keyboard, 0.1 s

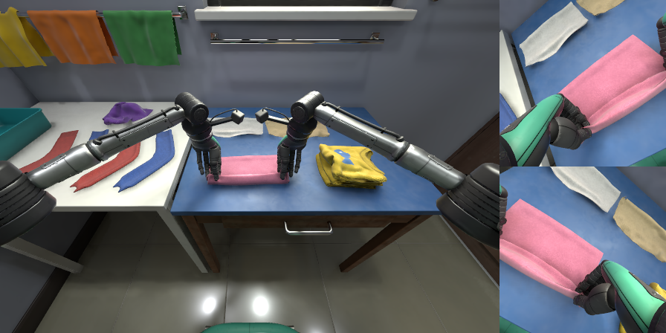R 103 420 371, -6 86 -50, -2 50 86, 0, tips 16 35 126, 21 51 126, 2 49 125, -12 47 122, -28 49 109. L -103 420 365, 7 86 -50, 2 -51 -86, 0, tips 16 -37 125, 20 -52 126, 2 -51 125, -12 -47 122, -28 -49 109. Base. Head 0 33. Camera 1206, 0 72 69, 100 0 0

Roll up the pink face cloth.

R> w1 k1 L> k1
